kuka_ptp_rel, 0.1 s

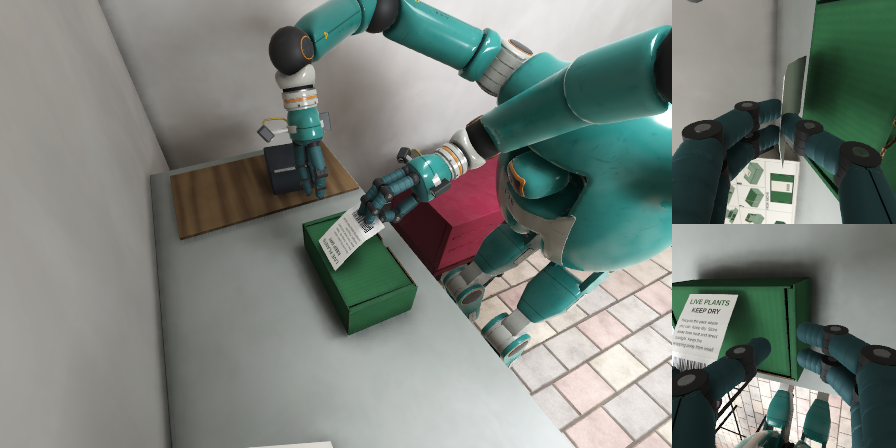R joints 131 63 -99 78 -49 72 -54, 592 -131 140, 0 38 -93, 0 -93 -38, 20, tips 0 -19 146, 12 18 146, -12 18 146. L joints 151 32 -115 123 50 -83 135, 536 -14 148, 91 2 -42, -42 0 -91, 0, tips 0 5 145, 12 -8 146, -12 -8 146. Torso joints 396. Base. Camera 755 340 530, -29 -66 -70, -92 40 0

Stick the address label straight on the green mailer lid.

R: GRIP(19.9)
L: PTP_REL {A1 -0.27, A2 -0.32, A3 -0.03, A4 -0.20, A5 -0.16, A6 -0.11, A7 0.17}
